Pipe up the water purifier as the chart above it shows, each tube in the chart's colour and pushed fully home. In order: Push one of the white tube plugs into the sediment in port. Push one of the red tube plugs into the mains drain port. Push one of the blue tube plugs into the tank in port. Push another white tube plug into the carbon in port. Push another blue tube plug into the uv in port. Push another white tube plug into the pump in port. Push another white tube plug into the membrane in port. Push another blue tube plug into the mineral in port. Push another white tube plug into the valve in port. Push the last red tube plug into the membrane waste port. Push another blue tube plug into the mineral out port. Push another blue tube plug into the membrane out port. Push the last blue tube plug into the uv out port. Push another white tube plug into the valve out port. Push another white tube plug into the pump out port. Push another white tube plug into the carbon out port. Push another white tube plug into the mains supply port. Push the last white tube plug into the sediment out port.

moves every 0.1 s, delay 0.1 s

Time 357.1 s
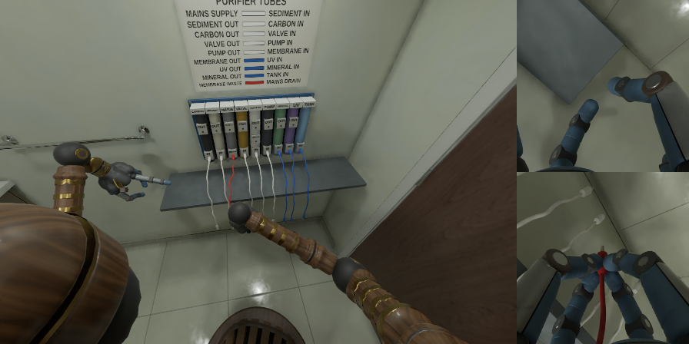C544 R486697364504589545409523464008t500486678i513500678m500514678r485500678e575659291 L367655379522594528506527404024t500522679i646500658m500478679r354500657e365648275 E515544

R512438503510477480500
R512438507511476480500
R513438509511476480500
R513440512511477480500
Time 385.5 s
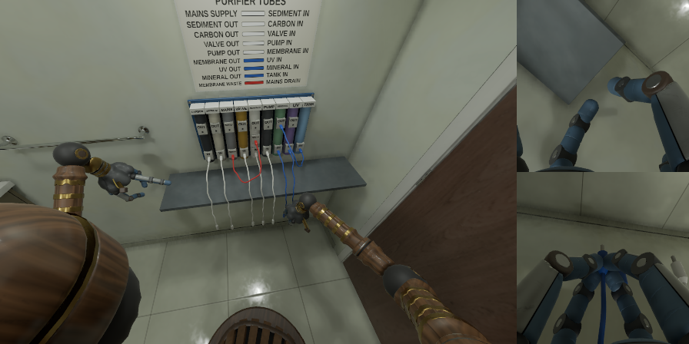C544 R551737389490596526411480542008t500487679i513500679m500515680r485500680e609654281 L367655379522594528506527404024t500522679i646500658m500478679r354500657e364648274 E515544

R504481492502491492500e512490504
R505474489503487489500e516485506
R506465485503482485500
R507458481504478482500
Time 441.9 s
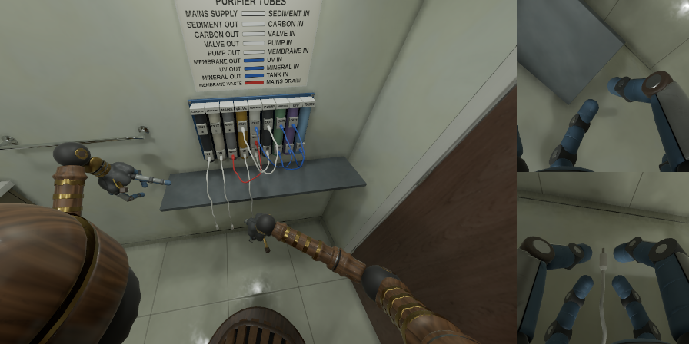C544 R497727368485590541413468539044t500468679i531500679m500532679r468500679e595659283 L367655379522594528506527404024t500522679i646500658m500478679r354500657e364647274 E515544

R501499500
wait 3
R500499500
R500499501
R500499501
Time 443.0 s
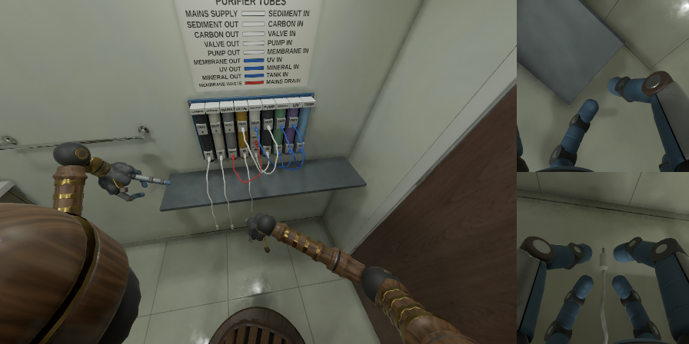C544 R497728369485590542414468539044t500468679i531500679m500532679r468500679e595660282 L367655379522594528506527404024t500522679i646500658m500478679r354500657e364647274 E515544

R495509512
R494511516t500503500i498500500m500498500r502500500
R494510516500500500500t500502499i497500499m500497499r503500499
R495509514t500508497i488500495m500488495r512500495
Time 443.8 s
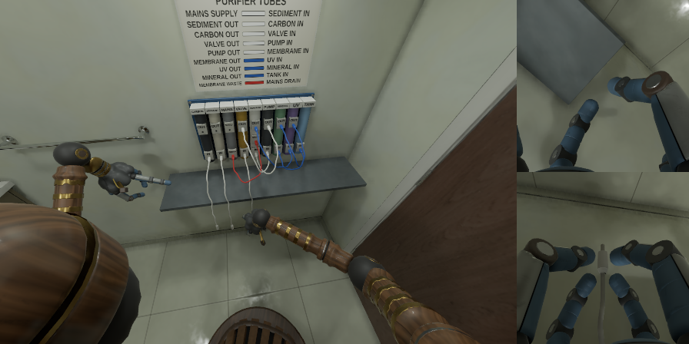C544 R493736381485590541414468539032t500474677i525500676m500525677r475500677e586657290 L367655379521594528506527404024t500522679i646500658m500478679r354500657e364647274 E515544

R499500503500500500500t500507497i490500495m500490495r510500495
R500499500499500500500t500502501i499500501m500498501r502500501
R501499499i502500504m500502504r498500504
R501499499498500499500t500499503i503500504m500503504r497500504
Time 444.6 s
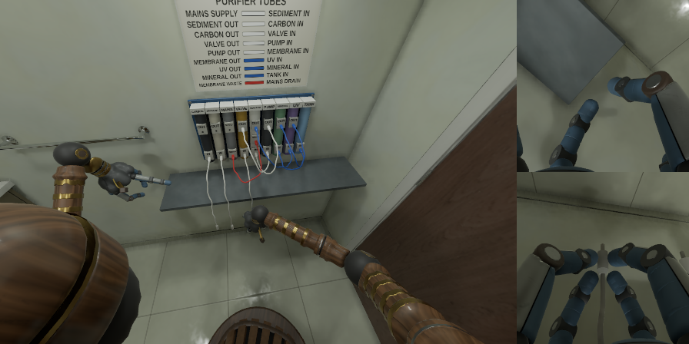C544 R492737382487592536413471540022t500479679i521500679m500520679r479500679e583655294 L367655379522594528506527404024t500522679i646500658m500478679r354500657e364647274 E515544

R500498500494500498500t500505500i495500500m500495500r505500500
R500499499495499498500t500505500i495500500m500495500r506500500
Rt500501500i495500500m500499500r503500500
R501499499499500500500t500503499i497500499m500496498r504500498
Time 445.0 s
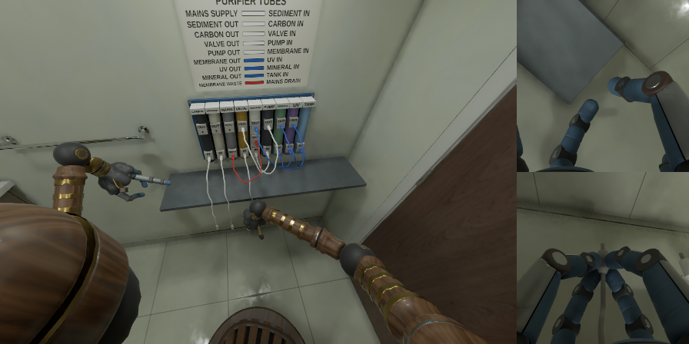C544 R492737383489595528412478542012t500484680i516500679m500516680r484500680e580652298 L367655379521594528506527404024t500522679i646500658m500478679r354500657e364647274 E515544

Rt500510494i487500492m500484491r515500491
Rt500517489i477500484m500474483r525500483
Rt500518489i476500484m500474483r526501483
Rt500514492i481500488m500479487r521501487
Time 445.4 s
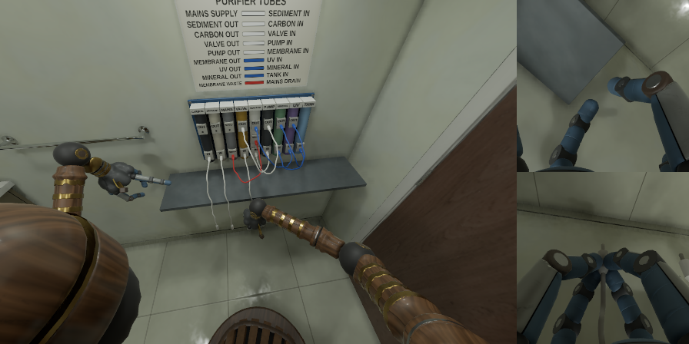C544 R492737383489596527412478542009t500486679i514500678m500515679r486499679e580652299 L367655379522594528506527404024t500522679i646500658m500478679r354500657e364647274 E515544

R500497498500499499500
R501493496501497497500
R502487493502494495500
R504479490502489491500e506487512
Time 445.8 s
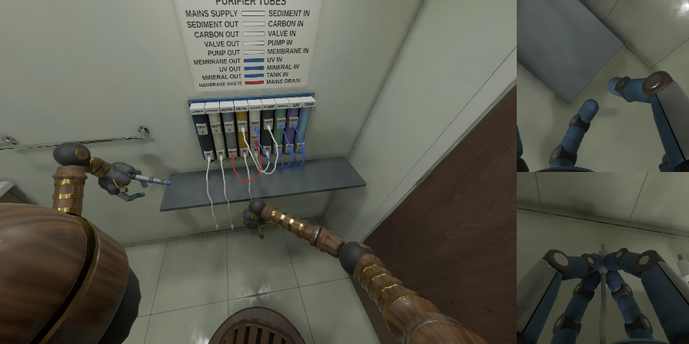C544 R492735382491596528411480540009t500486678i514500678m500514679r486499679e580651299 L367655379522594528506527404024t500522679i646500658m500478679r354500657e364647274 E515544

R504470486503485487500t500515491i479500487m500477486r522501486e506481517
R504463482504481484500t500517490i477500485m500474484r525501484e506478519
R505458479504478482500t500519488i474500482m500472481r528501481e505474522
R506455478504476480500i473500481m500471480r529501480e503469525
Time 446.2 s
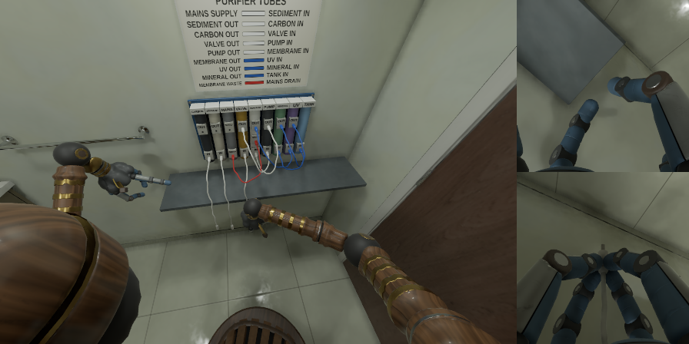C544 R494723376501595532402495518009t500486678i514500678m500514679r486499679e585645304 L367655379522594528506527404024t500522679i646500658m500478679r354500657e364647274 E515544

R505453479504475478500
R504453482505475478500t500519488
R504454486505475479500
R504455491504475478500
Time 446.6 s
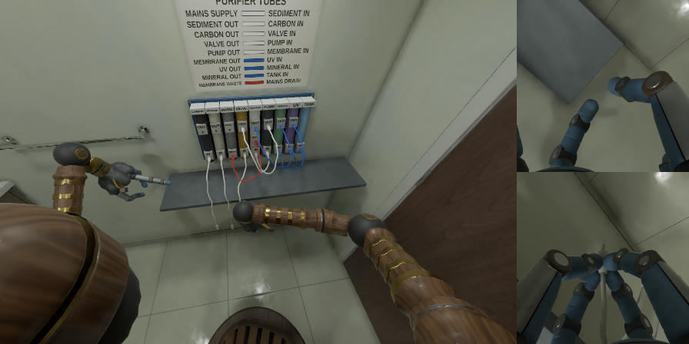C544 R497703368516589543405526482008t500486678i514500678m500514679r486499679e586630315 L367655379522594528506527404024t500522679i646500658m500478679r354500657e364647274 E515544

R503456495504475478500e489452527
R502456498505475478500
R502456500505475478500
R502456501505475479500
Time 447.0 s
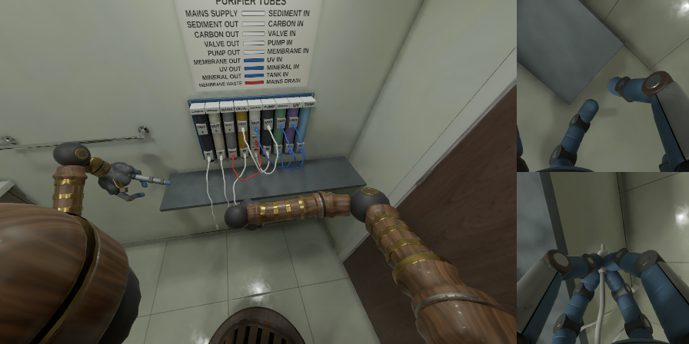C544 R498683366524578557432556452008t500486678i514500678m500514679r486499679e584610326 L367655379522594528506527404024t500522679i646500658m500478679r354500657e364647274 E515544

R502456501505475479500
R501457501505475479500
R500456503505476480500
R496454506505476480500e494440507
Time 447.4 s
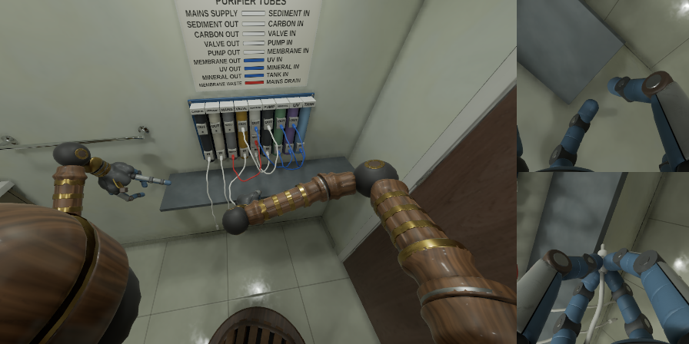C544 R499664367522565572477576439008t500486678i514500678m500514679r486499679e582588332 L367655379522594528506527404024t500522679i646500658m500478679r354500657e364647274 E515544

R492452510505476480500 Le500499502
R488450514505477481500
R485448517505478481500
R481448519504478482500
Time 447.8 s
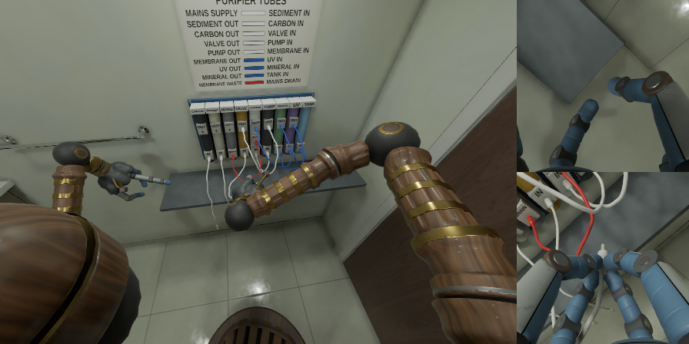C544 R495642373511554583523580445008t500486678i514500678m500514679r486499679e580560333 L367655379521594528506527404024t500522679i646500658m500478679r354500657e364647274 E515544

R477448521504478483500
R473454521504480485500e497461490
R467460521503484487500e495484496
R461468521503487490500e488497501
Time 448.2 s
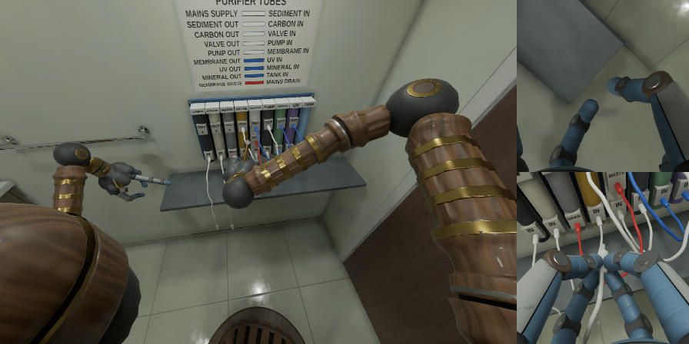C544 R484620383497548588560571463008t500486678i514500678m500514679r486499679e578538329 L367655379522594528506527404024t500522679i646500658m500478679r354500657e364647274 E515544

R455476521502490493500e480512506
R449485521502494496500e469520509
R447493523501496498500
R448498525
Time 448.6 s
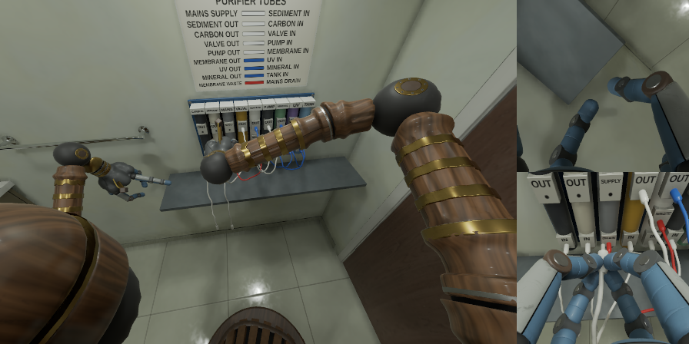C544 R464609393490547588573563475008t500486678i514500678m500514679r486499679e569540331 L367655379521594528506527404024t500522679i646500658m500478679r354500657e364647274 E515544

R453501527501498500500
R462504528
R472504528
R482505524
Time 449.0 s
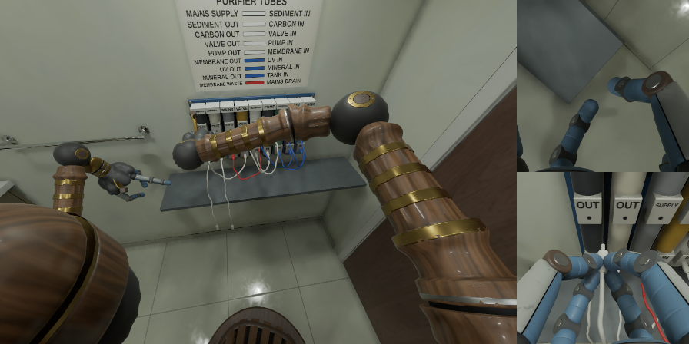C544 R443609406489546588575562477008t500486678i514500678m500514679r486500679e551547332 L368655379521594528506527404024t500522679i646500658m500478679r354500657e365647274 E515544

R490504519
R496503512
R500501507
Rt500515491i478500486m500476485r523500485
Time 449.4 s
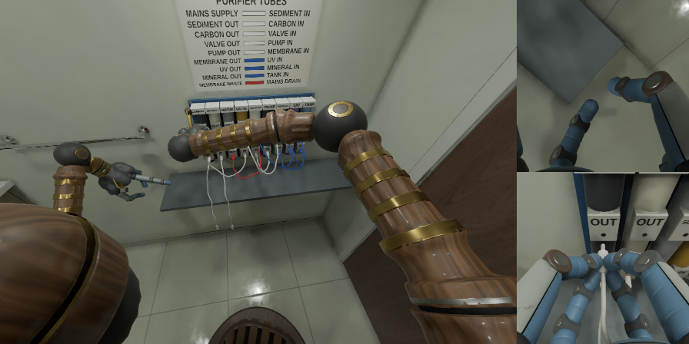C544 R437611415488546588575562477008t500486678i514500678m500514679r486500679e544551332 L368655379521594528506527404024t500522679i646500658m500478679r354500657e365647274 E515544

Rt500514492i481500488m500479487r521500487
R501500498
Rt500514492
hold
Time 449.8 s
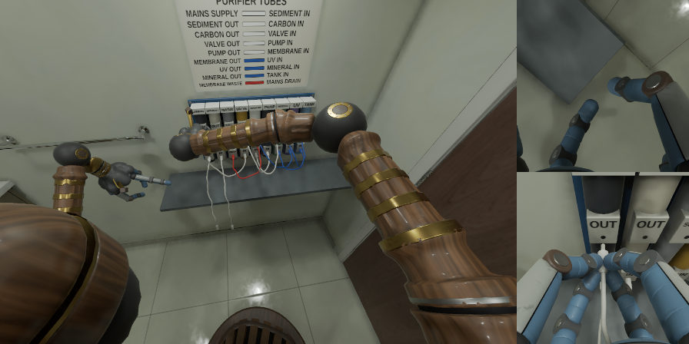C544 R437611416488546588575563478009t500486679i514500678m500514679r486499679e544551333 L368655379522594528506527404024t500522679i646500658m500478679r354500657e364647274 E515544

hold
R501499498
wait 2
R501498500
R501498502e495499499
R500498505
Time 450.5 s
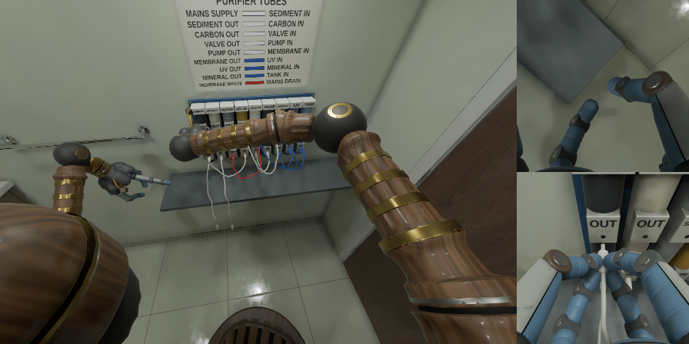C544 R437611416488546588575563478009t500486679i514500678m500514679r486499679e544552333 L368655379522594528506527404024t500522679i646500658m500478679r354500657e364647274 E515544

R500498506
R500499506
R500499506
R500499504
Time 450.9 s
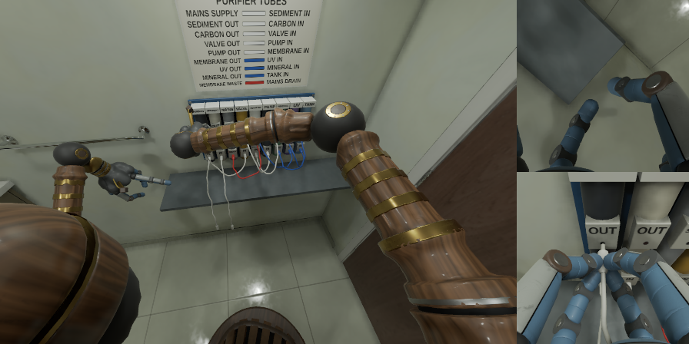C544 R436611420488546588575563477009t500486679i514500678m500514679r486499679e543551332 L368655379522594528506527404024t500522679i646500658m500478679r354500657e364647274 E515544

R500499502
Rt500516491i478500486m500476485r524501485
Rt500518489i475500484m500473483r526501483
R501499501t500519487i473500481m500471480r529500480
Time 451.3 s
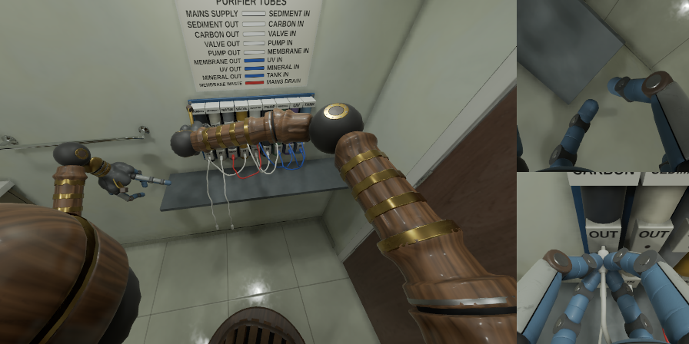C544 R436611421488546588575563477008t500487679i514500678m500514679r486500679e543552333 L368655379522594528506527404024t500522679i646500658m500478679r354500657e364647274 E515544

hold
Rt500519488
R501498505
R500498509
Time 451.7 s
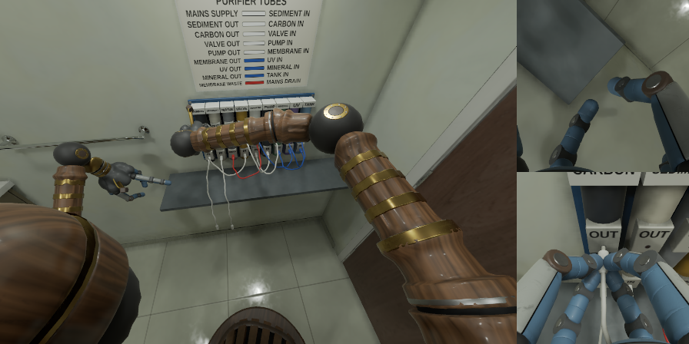C544 R436611421488546588575563477008t500487678i514500678m500514679r486500679e542552333 L368655379522594528506527404024t500522679i646500658m500478679r354500657e364647274 E515544

R500499513
R500499515
R501499517
R501499518
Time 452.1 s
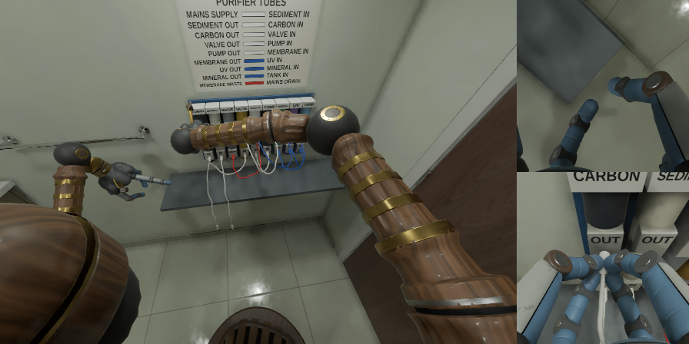C544 R435611425488547588575563477008t500488678i513502677m499516679r486500679e541553334 L367655380521594528506527404024t500522679i646500658m500478679r354500657e364647276 E515544

R501500514
R502500508
R503500502
R503500497
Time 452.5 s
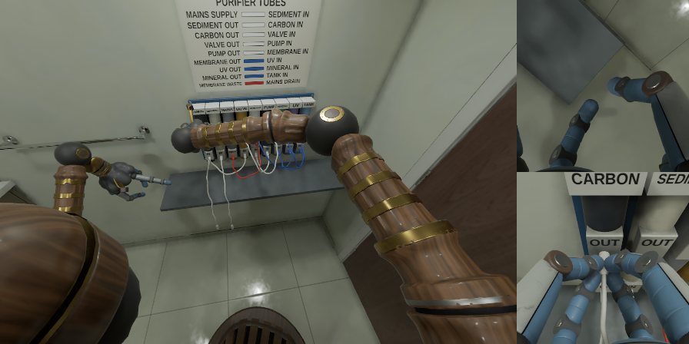C544 R435611425488547588575563477008t500489677i513502677m499516679r486500678e541553333 L367655380522594528506527404024t500522679i646500658m500478679r354500657e364647275 E515544

R503499497501500500500
hold
R502499498
hold
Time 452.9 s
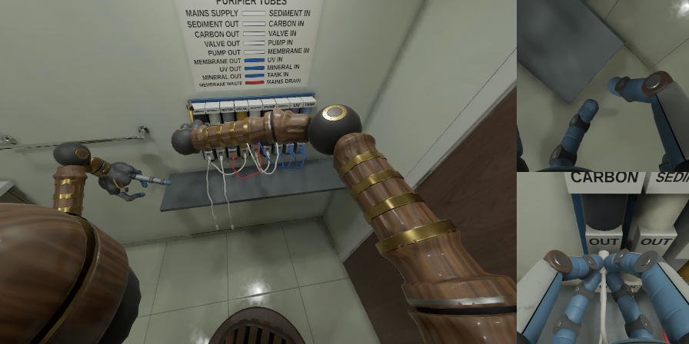C544 R436611423488546588575563478008t500488678i514501677m499515679r486500678e542553332 L368655379522594528506527404024t500522679i646500658m500478679r354500657e364647274 E515544

Rt500515490i477499485m500474484r525501484
Rt500513493i481499489m500479488r520501488
Rt500507496i490500494m500489494r511500494
Rt500501500i499500500m500500499r501500500
Rt500500499i500500499m500501500r499500500
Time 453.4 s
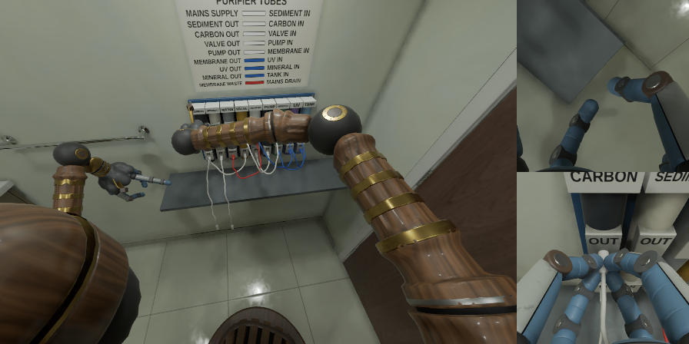C544 R436611423488546588575563478009t500487678i514501678m499515679r486499679e542553332 L368655379522594528506527404024t500522679i646500658m500478679r354500657e365647274 E515544

Rt500499499i501500499m500501499r499500499
Rt500499499i501500499m500501499r499500499
Rt500498499i502500499m500502499r498500499
Rt500491500i509500500m500508500r491500499
Rt500485500i514499501m500512500r487500500
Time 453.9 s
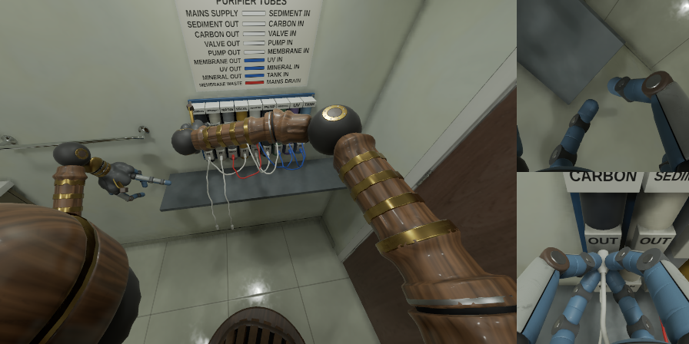C544 R436611423488546588575563478014t500484678i516501677m499518678r483499679e542553332 L368655379522594528506527404024t500522679i646500658m500478679r354500657e365647274 E515544

Rt500489501i511499502
hold
Rm501502501
Ri501500500r499501500
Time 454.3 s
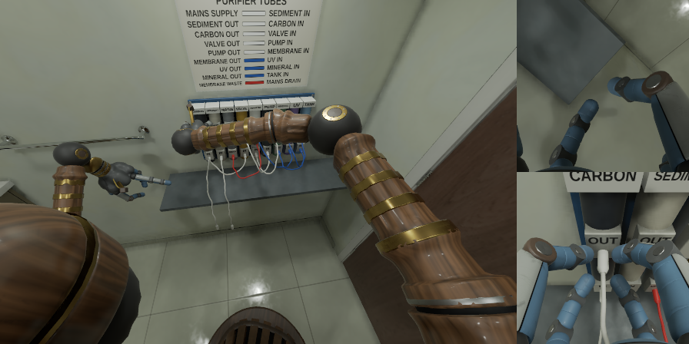C544 R436611423488546588575563478039t500471679i529500679m499529678r471499679e542553332 L368655379522594528506527404024t500522679i646500658m500478679r354500657e364647274 E515544

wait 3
R501499499
R501498499
R501496497
R502492494
R502488492
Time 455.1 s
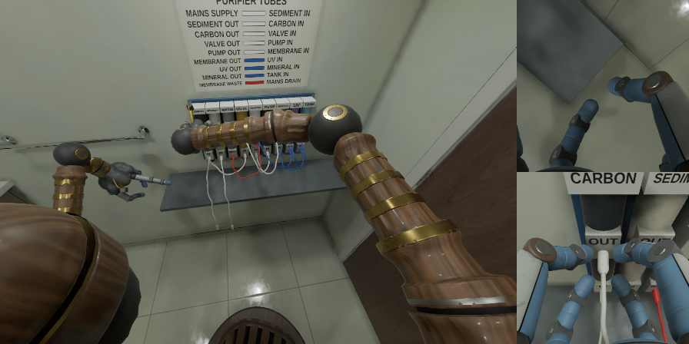C544 R436610423488546588575563478040t500470679i530500679m500530679r470500679e542552332 L368655379522594528506527404024t500522679i646500658m500478679r354500657e364647274 E515544

R503481488
R503472482e502482497
R505469474499502502500t500498500i502500500m500502499r498500500e504478496
R508470465498506505500e504481496
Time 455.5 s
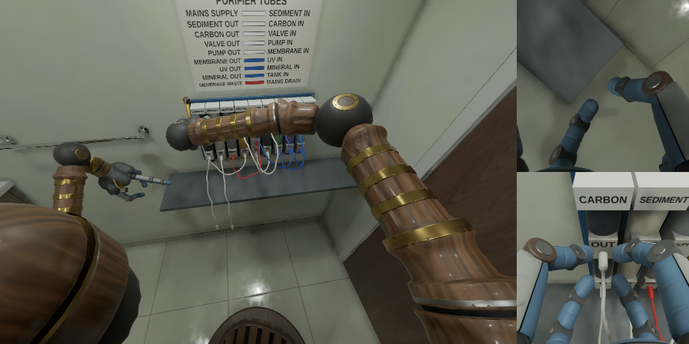C544 R437601417488546588574563478040t500470679i530500679m500530679r470500678e545547332 L368655379522594528506527404024t500522679i646500658m500478679r354500657e364647274 E515544

R510479457496510509500m500502500e503488497
R512492450494515514500e499498499
R515504446493520517500e496506501
R517513443491523520500
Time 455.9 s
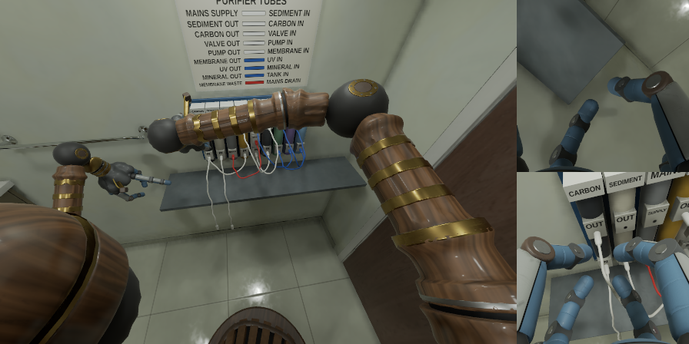C544 R441594397494550586557573461044t500468679i531500679m500532679r468500679e548540331 L368655379522594528506527404024t500522679i646500658m500478679r354500657e364647274 E515544

R517520443491524522500
R517525446491525521500
R516530454490525521500e493524504
R515538464490525522500e495509501
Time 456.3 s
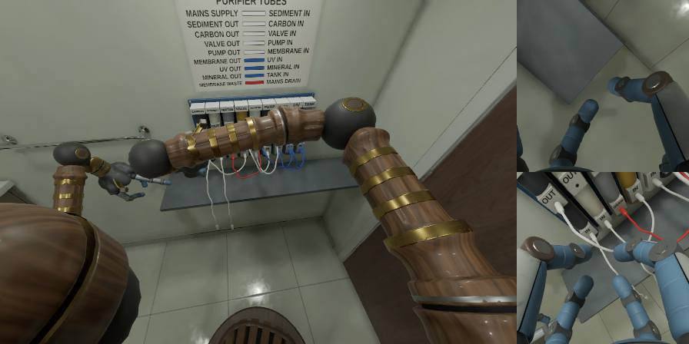C544 R449604373505561579513578439044t500468679i531500679m500532679r468500679e548549333 L368655379522594528506527404024t500522679i646500658m500478679r354500657e364647274 E515544

R515548474490525522500e499513502
R514556483490524522500e504536505
R513561489490524521500e512554507
R513561491490524521500e516558505
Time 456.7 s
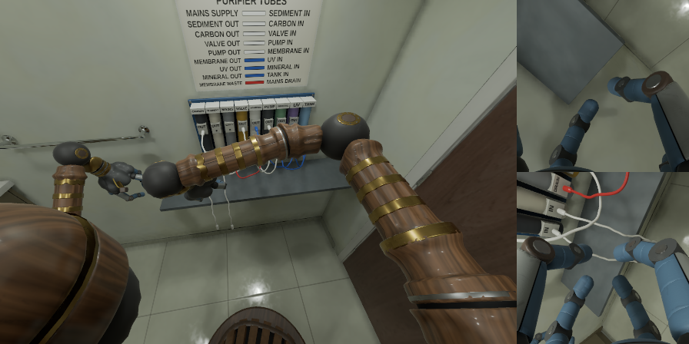C544 R455627363509574567463565433044t500468679i531500679m500532679r468500679e550558335 L368655379522594528506527404024t500522679i646500658m500478679r354500657e364647275 E515544

R513561491491524522500e521557501
R514562491491523522500e526561497
R513559491491523522500e528562492
R514562490491523522500e531562488
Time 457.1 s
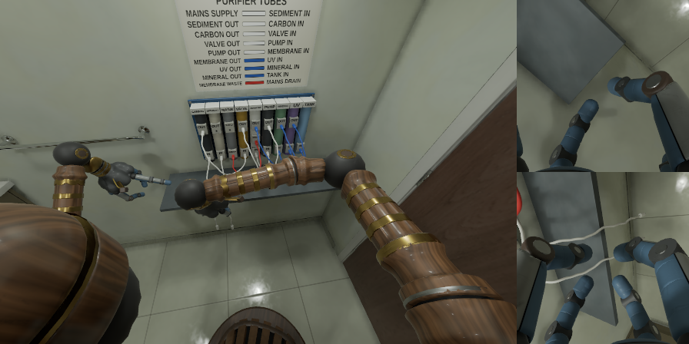C544 R460655359504585553423536448044t500468679i531500679m500532679r468500679e559584335 L368655379521594528506527404024t500522679i646500658m500478679r354500657e364647274 E515544

R513561493492522521500
R512562497492521520500
R511562501493519519500
R511562506494517518500e527551472
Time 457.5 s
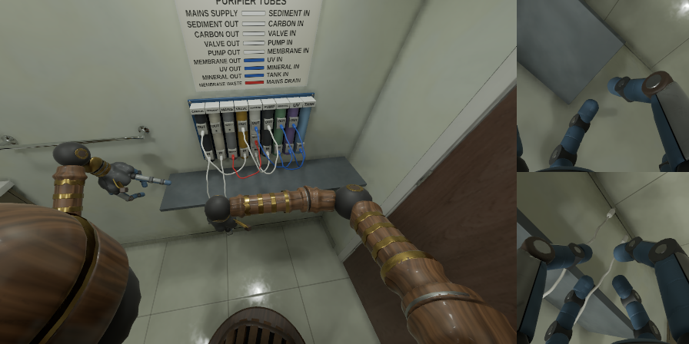C544 R465683357492591542403503476044t500468679i531500679m500532679r468500679e573612327 L367655379522594528506527404024t500522679i646500658m500478679r354500657e364647274 E515544

R510563510494516516500e522546471
R509563512494515515500e516545468
R508559512495514514500e512540469
R508552511497512512500e508533473
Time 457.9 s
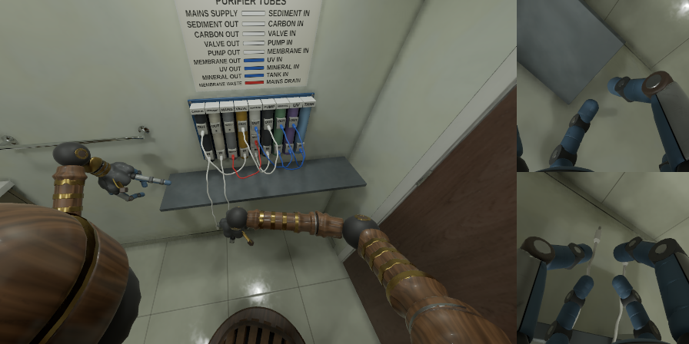C544 R468712361480591536402478502044t500468679i531500679m500532679r468500679e582634313 L367655379522594528506527404024t500522679i646500658m500478679r354500657e364647274 E515544

R506540509498509509500e503529475
R504526506498506507500e500523478
R503514503499504504500
R502505501
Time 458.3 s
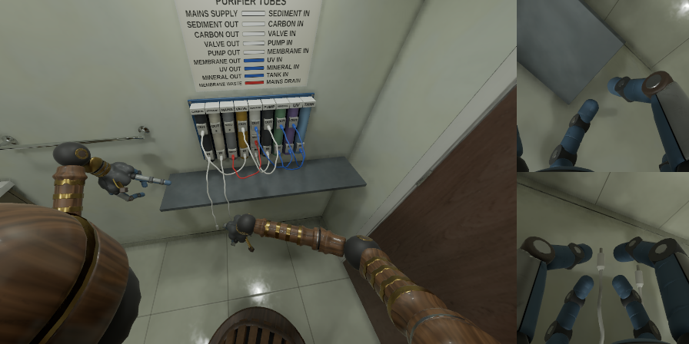C544 R470728364473590535407466516044t500468679i531500679m500532679r468500679e584647302 L367655379522594528506527404024t500522679i646500658m500478679r354500657e364647274 E515544

hold
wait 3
R501499500
hold
hold
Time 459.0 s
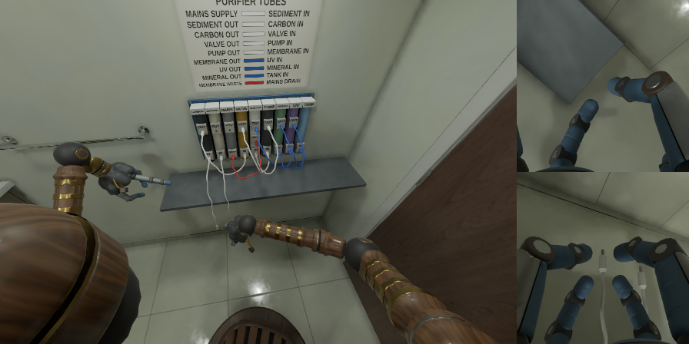C544 R470729365473589536408466517044t500468679i531500679m500532679r468500679e584648301 L367655379522594528506527404024t500522679i646500658m500478679r354500657e364647274 E515544

hold
R498501503
R495504507
R492507511
R490509514t500503500i497500500m500497500r502500500
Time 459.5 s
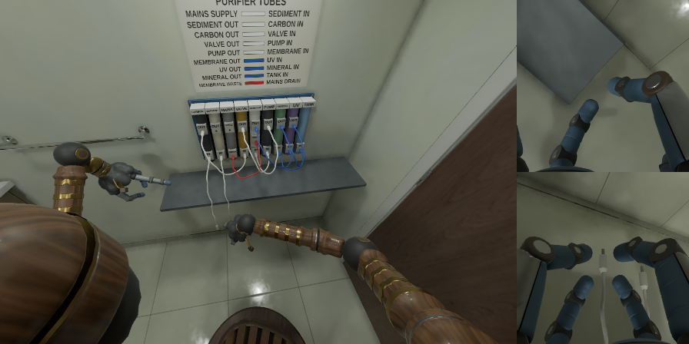C544 R469730367473589536408466517044t500468679i531500679m500532679r468500679e582648302 L367655379521594528506527404024t500522679i646500658m500478679r354500657e364647274 E515544

R490508514t500502499i497500499m500497499r502500499
R491507513t500508497i488500495m500488495r512500496
R492507511t500502500i498500500m500498500r503500500
R493506510t500505498i493500497m500493497r507500497
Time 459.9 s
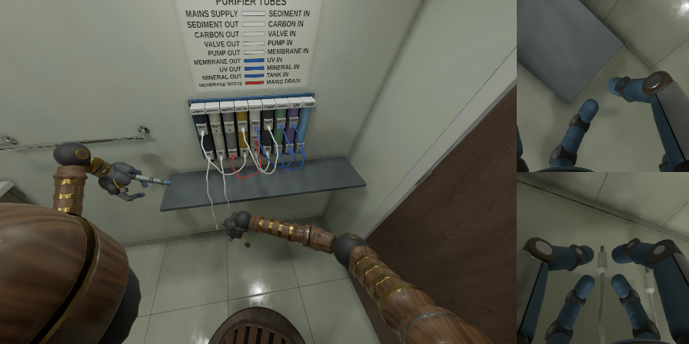C544 R464734373474590536407466517035t500472678i527500677m500527677r472500677e575647304 L367655379521594528506527404024t500522679i646500658m500478679r354500657e364647274 E515544

R495504507t500498501i504500502m500504502r497500502
R497502505t500502499i497500499m500497499r504500499
R499500502500500500500t500498502i503500503m500503503r497500503
R500499500499500499500t500502502i499500502m500499502r501500502
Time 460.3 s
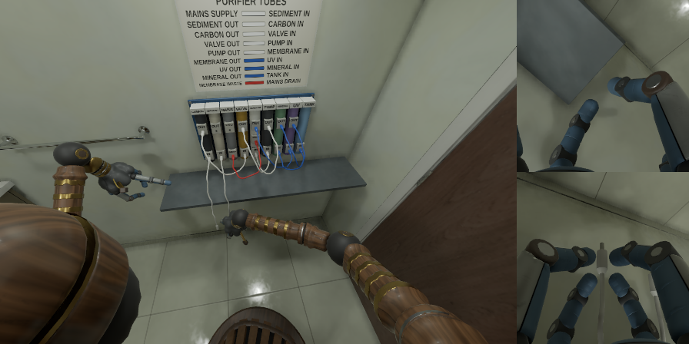C544 R462737377474590536407466517031t500474677i525500677m500525677r475500677e570646306 L367655379521594528506527404024t500522679i646500658m500478679r354500657e364647274 E515544

Ri498500502m500498502r502500502
R501499499499500499500t500505500i495500500m500495500r505500500
R501499499497500498500t500506500i494500500m500494500r506500500
R501499500496499498500t500505500i494500500m500494500r506500500
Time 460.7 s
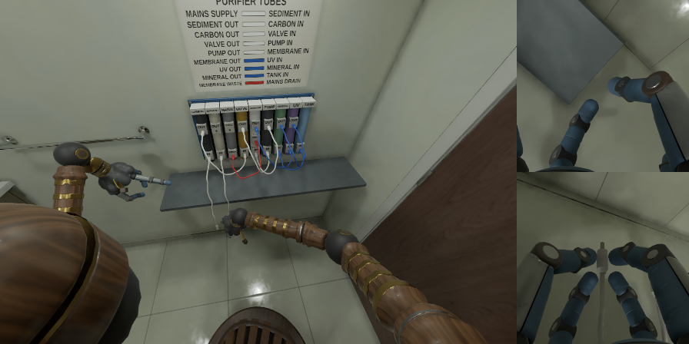C544 R462737378475591534407468517027t500477679i523500679m500523679r477500679e569645307 L367655379522594528506527404024t500522679i646500658m500478679r354500657e364647274 E515544

R500499500495499497500t500505500i494500500m500494500r506500500
R500498500495500496500t500506500i494500500m500494500r506500500
R500498500495500497500i494500499m500494499r506500499
R500499499496500497500t500504498i494500497m500494497r506500497
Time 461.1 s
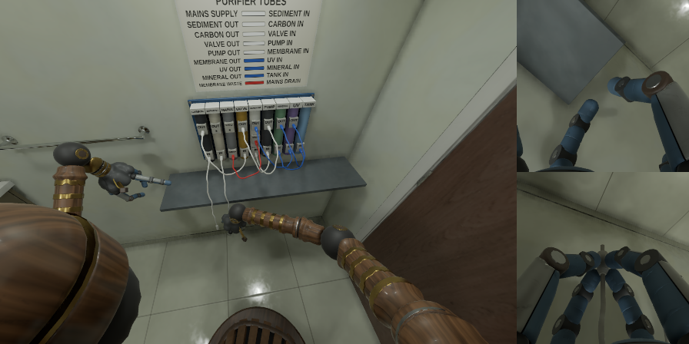C544 R462737378479594527406473519014t500483680i517500680m500517680r483500680e565642310 L367655379521594528506527404024t500522679i646500658m500478679r354500657e364647274 E515544

R500499499498500498500t500511493i483500489m500483489r517500489
R500498499t500518488i473500482m500473482r527500482
Rt500520487i471500480m500471480r529500480
hold
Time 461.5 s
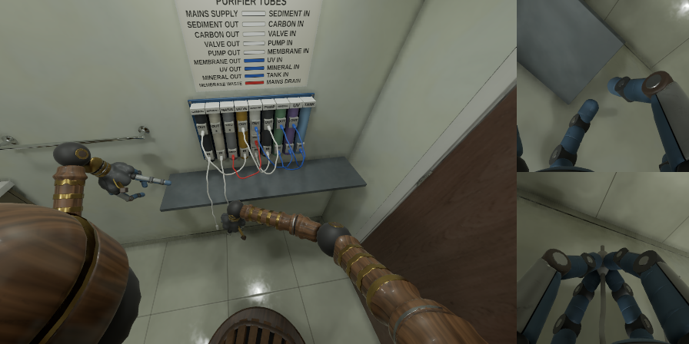C544 R462737377481595524405476520010t500485679i515500679m500514679r485500679e562641311 L367655379522594528506527404024t500522679i646500658m500478679r354500657e364647274 E515544

Rt500518488
R501497499r528499481
R501492496501497498500m499472481e499493506
R502485492503494495500
